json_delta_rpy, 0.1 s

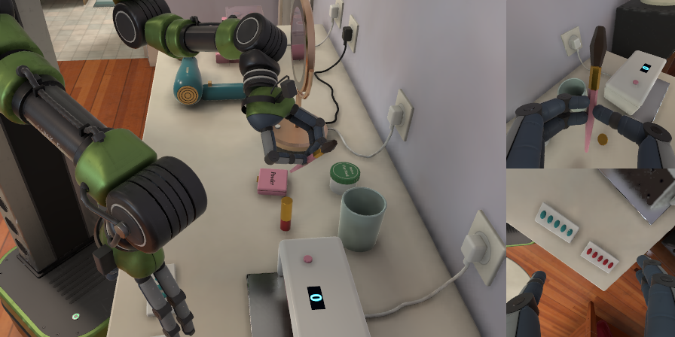R 676 -197 125, 0 0 -100, 100 0 0, 126, tips 0 -75 146, 12 74 147, -12 74 147. L 705 148 175, 80 0 -60, -12 -98 -16, 4, tips 0 11 129, 12 -10 130, -12 -10 130. Camera 1036 -391 663, -50 59 -63, 76 65 0

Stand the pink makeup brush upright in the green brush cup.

{"left": {"position": {"x": 16.4, "y": 5.6, "z": 3.9}, "rotation": {"roll": -0.5, "pitch": -3.8, "yaw": 1.6}, "grip": 0.00}}
